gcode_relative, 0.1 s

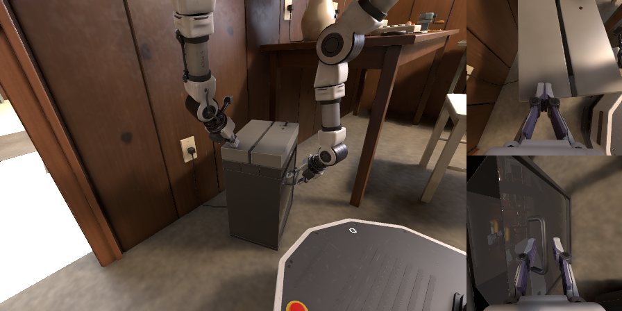R 432 -267 271, 61 -13 -78, -77 -30 -56, 30. L 565 -59 468, 16 -63 -76, -97 -25 0, 0. Camera 68 395 770, 66 -59 -46, -69 -72 -7

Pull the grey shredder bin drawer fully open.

T1 G91 G1 X0.0 Y0.0 Z0.0 A0.0 B0.0 C0.0 S0.0
T2 G91 G1 X0.0 Y0.0 Z0.0 A0.0 B0.0 C0.0 S0.2
